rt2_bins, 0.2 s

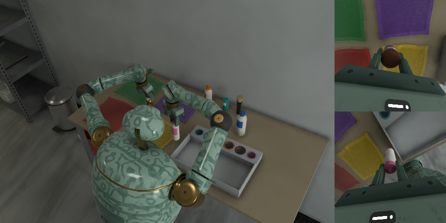R 422 83 225, 0 0 -100, -26 -97 -1, 29. L 542 368 163, 25 -4 -97, -21 -98 -2, 43. Base. Camera -403 -666 1379, 52 50 -70, 63 -77 -8

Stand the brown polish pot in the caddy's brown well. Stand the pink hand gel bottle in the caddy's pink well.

0 128 128 128 128 128 128 196 128 128 128 128 128 128 164 143 109 132
